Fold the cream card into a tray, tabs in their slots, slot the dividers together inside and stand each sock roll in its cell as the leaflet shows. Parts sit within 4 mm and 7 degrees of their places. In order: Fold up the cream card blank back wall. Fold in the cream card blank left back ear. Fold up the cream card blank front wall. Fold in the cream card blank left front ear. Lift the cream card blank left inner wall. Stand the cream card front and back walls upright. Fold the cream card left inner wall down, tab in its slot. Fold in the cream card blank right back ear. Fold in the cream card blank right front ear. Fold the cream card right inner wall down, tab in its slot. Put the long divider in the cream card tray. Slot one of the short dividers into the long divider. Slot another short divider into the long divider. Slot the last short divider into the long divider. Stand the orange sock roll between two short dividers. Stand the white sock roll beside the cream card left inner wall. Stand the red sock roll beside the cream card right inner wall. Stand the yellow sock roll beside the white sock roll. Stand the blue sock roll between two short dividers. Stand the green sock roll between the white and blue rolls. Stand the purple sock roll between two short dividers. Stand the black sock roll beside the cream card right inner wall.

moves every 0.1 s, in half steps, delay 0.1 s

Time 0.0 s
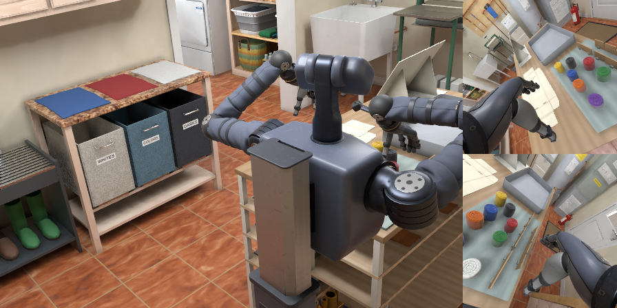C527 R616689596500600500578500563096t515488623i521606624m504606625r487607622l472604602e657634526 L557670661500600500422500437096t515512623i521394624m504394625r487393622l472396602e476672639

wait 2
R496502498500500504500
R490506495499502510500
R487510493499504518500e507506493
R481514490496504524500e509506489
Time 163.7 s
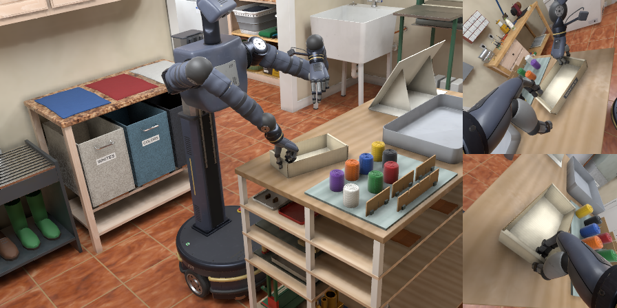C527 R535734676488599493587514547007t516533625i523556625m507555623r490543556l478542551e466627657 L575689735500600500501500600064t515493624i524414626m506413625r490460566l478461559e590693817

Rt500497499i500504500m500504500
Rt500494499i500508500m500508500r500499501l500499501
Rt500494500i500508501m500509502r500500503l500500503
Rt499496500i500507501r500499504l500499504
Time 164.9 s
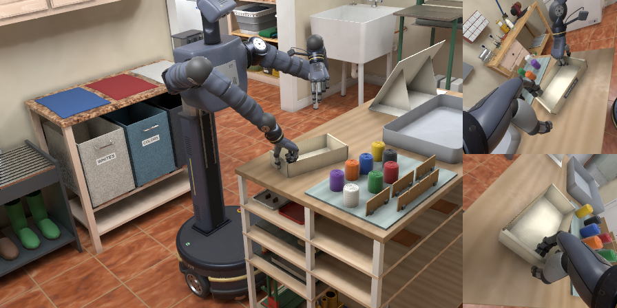C527 R535734676488599493587514547026t515526624i524567626m507567625r490540566l478539560e466627657 L575689735500600500501500600064t515493624i524414626m506413625r490460566l478461559e590693817

R500464500
R500450500
R498438502
R498428502
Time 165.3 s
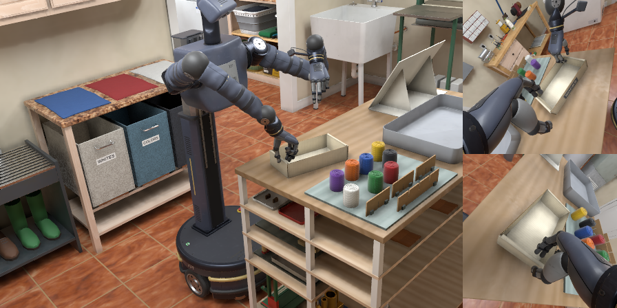C527 R535725676488599493587513547026t515526624i524567626m507567625r490540566l478539560e463622658 L575689735500600500501500600064t515493624i524414626m506413625r490460566l478461559e590693817

R500418500
R500406500
R500404500e461462513
R500414500
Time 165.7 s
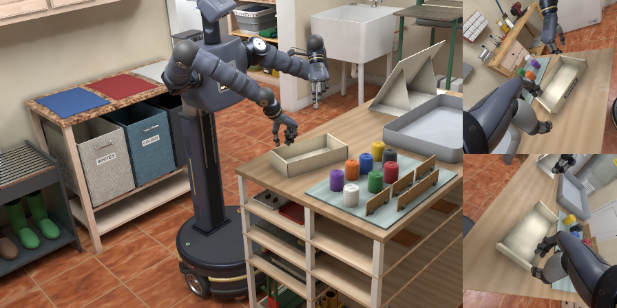C527 R535707676489599493587513547026t515526624i524567626m507567625r490540566l478539560e456613661 L575689735500600500501500600064t515493624i524414626m506413625r490460566l478461559e590693817

R500436500
R500466500
hold
hold
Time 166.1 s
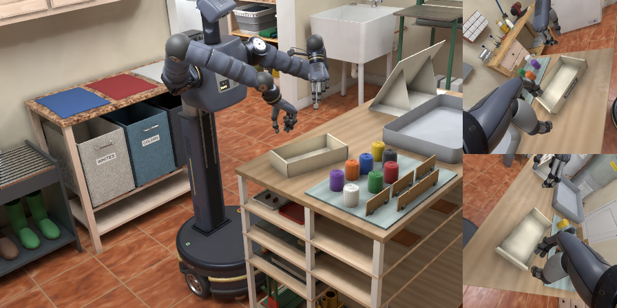C527 R535696676488599493587514547026t515526624i524567626m507567625r490540566l478539560e451608663 L574689735500600500501500600064t515493624i524414626m506413625r490460566l478461559e590693817

hold
hold
hold
R496498502
R494496503
